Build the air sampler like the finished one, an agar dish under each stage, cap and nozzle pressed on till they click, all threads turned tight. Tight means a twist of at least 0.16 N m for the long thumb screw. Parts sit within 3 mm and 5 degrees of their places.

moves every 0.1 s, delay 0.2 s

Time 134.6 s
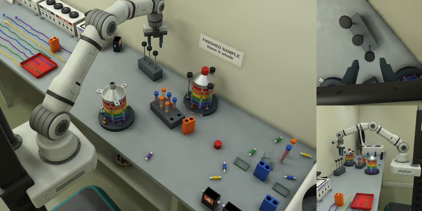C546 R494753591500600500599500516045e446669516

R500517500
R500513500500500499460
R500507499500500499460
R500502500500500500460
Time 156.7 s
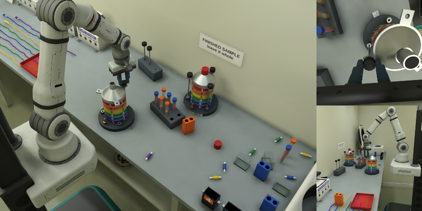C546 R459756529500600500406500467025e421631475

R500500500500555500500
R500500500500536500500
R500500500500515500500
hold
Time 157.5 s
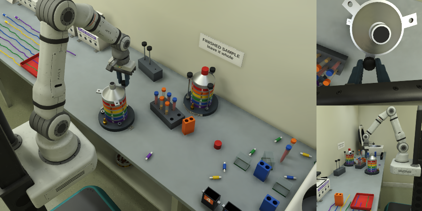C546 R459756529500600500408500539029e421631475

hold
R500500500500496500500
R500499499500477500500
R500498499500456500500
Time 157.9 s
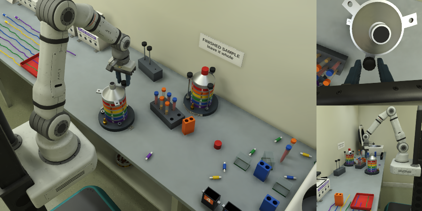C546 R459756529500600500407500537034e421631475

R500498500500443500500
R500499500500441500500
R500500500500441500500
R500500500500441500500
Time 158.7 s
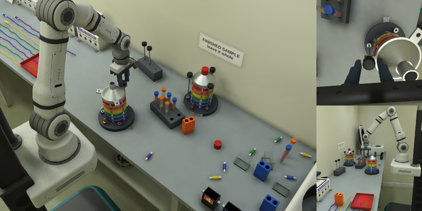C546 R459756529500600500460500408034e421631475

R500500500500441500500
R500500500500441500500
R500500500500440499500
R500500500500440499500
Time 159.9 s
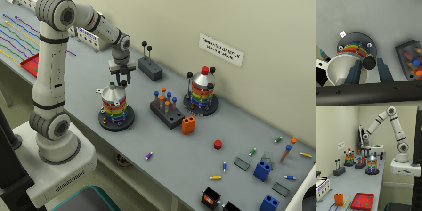C546 R459756529500600500591500541034e421631475

R500500500500441500500
R500499500500441500500
R499499500500441500500
R500500500500441500500
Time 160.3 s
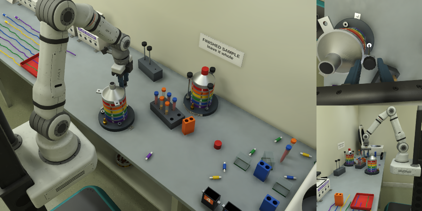C546 R459756529500600500520500598034e421631475

R500500500500440499500
R500500500500444499484
R500500500500464500500
hold
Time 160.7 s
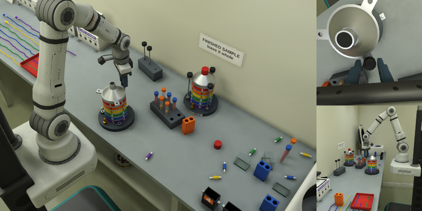C546 R458755529500600500442500581034e420631475

R500500500500498500500
hold
R500500500500500500500
R500500500500504500500
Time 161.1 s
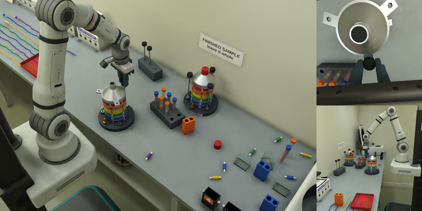C546 R459756529500600500432500573025e421631475

R500500500500523500490
R500500500500544500500
R500500500500557500500
R500500499500559500500
R501500499500559500500
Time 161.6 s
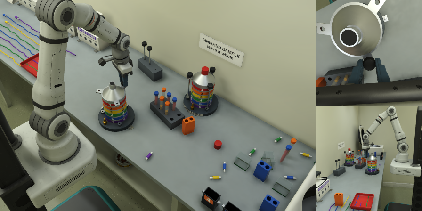C546 R458756529500600500467500594025e421631475

R501500499500559500500
R501500499500560500500
R501500499500560500500
R500500499500560500500
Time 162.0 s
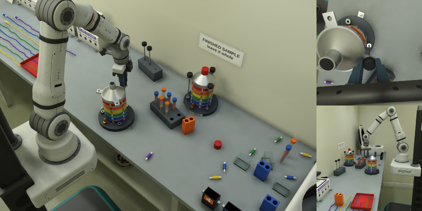C546 R458756529500600500547500588025e421631475

R500500499500559500500
R500500498500559500500
R500500498500560500500
R500500498500560500500
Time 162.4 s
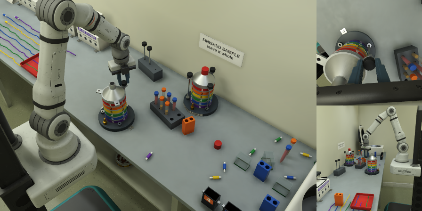C546 R459756529500600499597500524025e421631475

R500500498500560500500
R500500498500559500500
R499500498500559500500
R499500498500560500500
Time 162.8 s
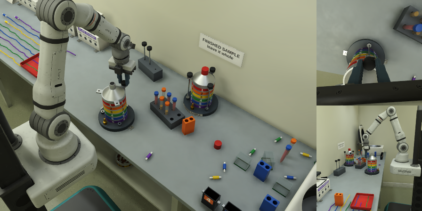C546 R459756529500600499582499443025e421631475

R499500499500560500500
R499500499500559500500
R499500499500559501500
R499500499500560501500
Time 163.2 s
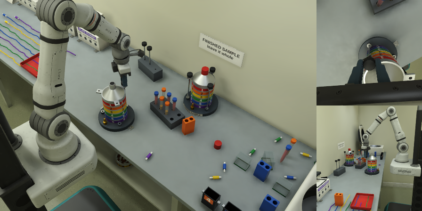C546 R459756529500600499513499401025e421631475

R499500499500560500500
R499500499500560500500
R499500500500559500500
R499500500500559500500
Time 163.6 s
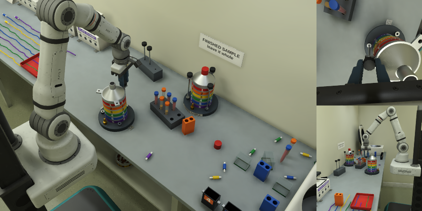C546 R459756529500600499435499424025e421631475

R499500500500559500500
R499500500500560500500
R500500500501556500500
R500500500500536500500
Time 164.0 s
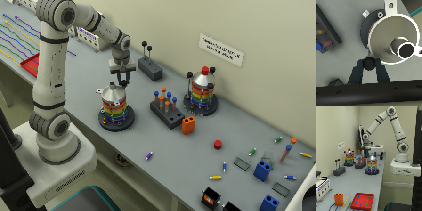C546 R459756529500600500400500497025e421631475

R500500500500515500500
hold
hold
R500500500500500500510
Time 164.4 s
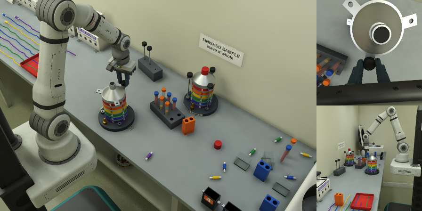C546 R459756529500600500408500539025e421631475

R500500500500500500509
hold
hold
R500500500500496500500
R500499500500476500500
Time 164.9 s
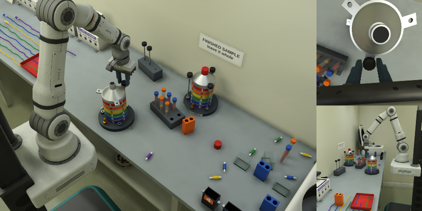C546 R459756529500600500408500539034e421631475

R500498500500454500500
R500498500500442500500
R500499500500439500500
R500500500500439500500
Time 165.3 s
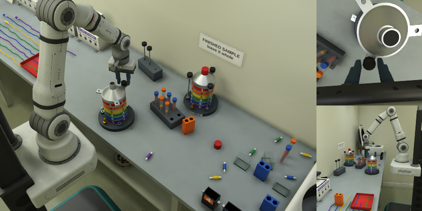C546 R459755529500600500400500498034e421631475

R500500500500439500500
R500500500500439500500
R500500500500439500500
R500500500500439500500
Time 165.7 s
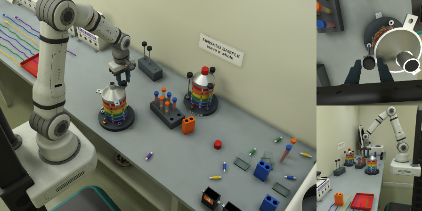C546 R459755529500600499436499423034e421631475

R500500499500439500500
R500500499500439500500
R500500500500439500500
R500500500500438500500
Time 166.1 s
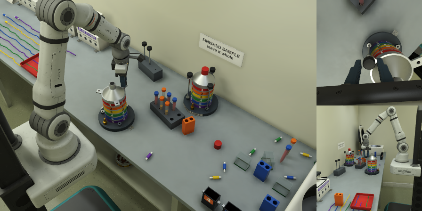C546 R459755529500600499517499401034e421631475

R500500500500438500500
R500500500500439500500
R500500500500439500500
R500500500500439499500
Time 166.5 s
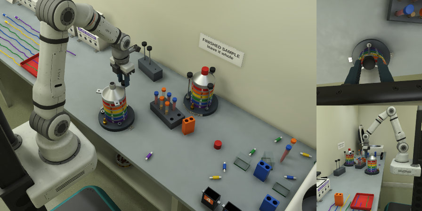C546 R459756529500600499586500449034e421631475

R500500500500439499500
R500499500500439500500
R500499500500443500466
R500500500500463500500
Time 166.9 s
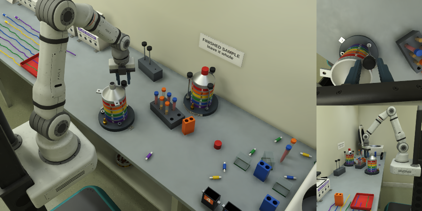C546 R459756529501600500595500532034e421631475

R500500500500485500500
R500500500
hold
hold
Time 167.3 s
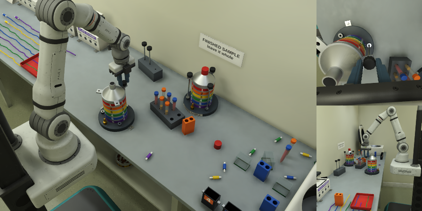C546 R459756529500600500572500569025e421631475

R500500500500504500500
R500500500500524500500
R500500500500546500500
R500500500500558500500
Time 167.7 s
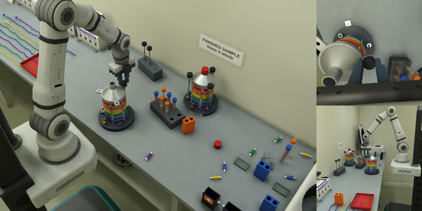C546 R459756529500600500576500565025e421631475

R500500500500560500500
R500500500500561500500
R500500499500561500500
R500500499500561500500
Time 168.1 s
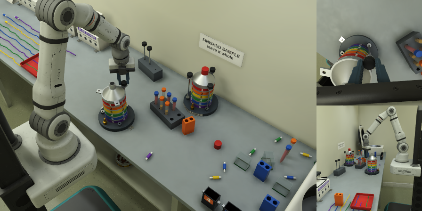C546 R459756529500600500600500491025e421631475

R500500499500561501500
R500500499500561501500
R500500499500561500500
R500500499500561500500
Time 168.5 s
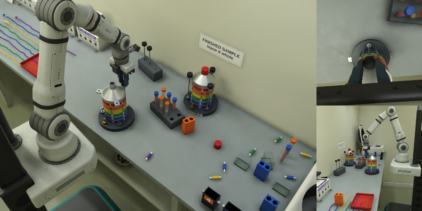C546 R459756529500600499559499419025e421631475

R500500499500561500500
R500500499500561500500
R500500499501561500500
R500500499501561500500
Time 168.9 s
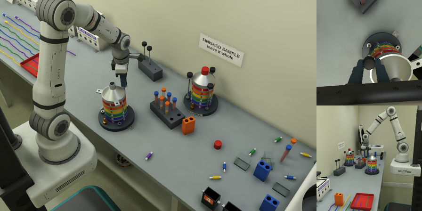C546 R459756529500600499477499403024e421631475

R500500499500558500500
R500500499500538501500
R499500500500517500500
hold
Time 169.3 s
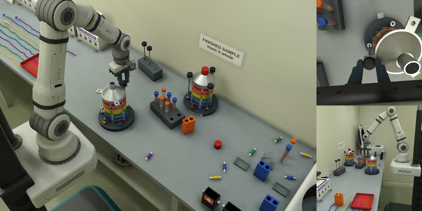C546 R459756529500600500414500449025e421631475

hold
R499500500500525500500
R499500500500549501500
R500500500500562501500
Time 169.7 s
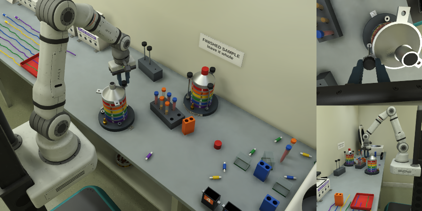C546 R459756529500600500410500456025e421631475

R500500499500559501500
R500500500500539500500
hold
hold
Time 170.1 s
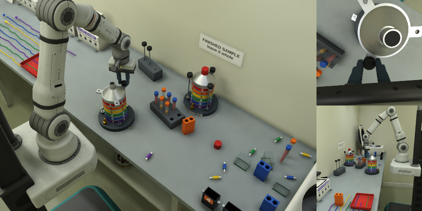C546 R459756529499600500403499525025e421631475

R500500500500501500500
hold
R500500500500501500515
hold
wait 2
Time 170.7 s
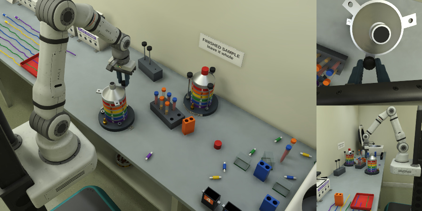C546 R459756529500600500408500539027e421631475

R500499500
R500494500
R500487500
R501481502500498500500
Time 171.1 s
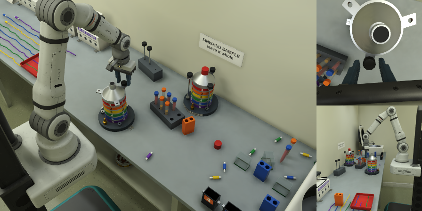C546 R459755529500600500408500539040e420631474

R502478506500494500500
R506479518500485500500
R511480529500477500504
R515484538500470500500
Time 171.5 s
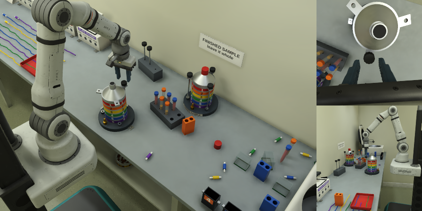C546 R459748531500600500406500534040e419630472

R517488543500465500500
R517492545500463500500
R517495545500464500500
R517497545500464499500
